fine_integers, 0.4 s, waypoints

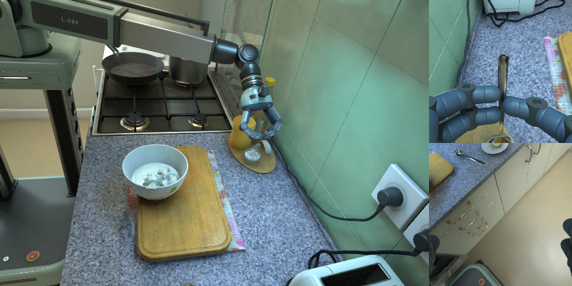R 543 -11 350, 37 50 -78, 73 -68 -10, 126, tips 0 -75 146, 12 74 147, -12 74 147. L 402 826 132, 77 10 -64, 5 -99 -10, 1, tips 0 11 130, 12 -8 130, -12 -7 131. Camera 999 501 600, -76 24 -61, 20 97 12
54333,-1088,35031,-24780,-10270,-7956,12610,0,-7487,14559,1152,7361,14675,-1152,7361,14675,40151,82578,13172,-27441,-66,-12842,97,0,1073,12977,1151,-816,12996,-1152,-652,13081

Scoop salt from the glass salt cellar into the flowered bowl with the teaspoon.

54318,-1095,35034,-24777,-10268,-7955,12610,0,-7487,14559,1151,7361,14675,-1152,7361,14675,40294,82607,13127,-27584,-135,-12464,0,0,790,12836,1152,-667,12914,-1151,-436,12967
